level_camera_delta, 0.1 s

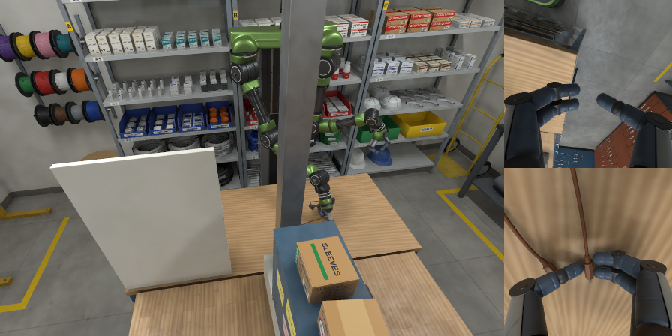R 344 1113 956, 11 99 4, -27 -1 96, 12, tips 0 -15 129, 12 15 130, -12 14 131. L 709 963 1318, 7 97 -21, 95 0 31, 22, tips 0 20 130, 12 -19 130, -12 -19 130. Base. Camera 1113, -2 63 78, 100 3 0

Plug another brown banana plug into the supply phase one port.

R499506503501500500492t500504501i500496500m500496500 L500500500500500500501t500500500i500499500m500499501 B500500500
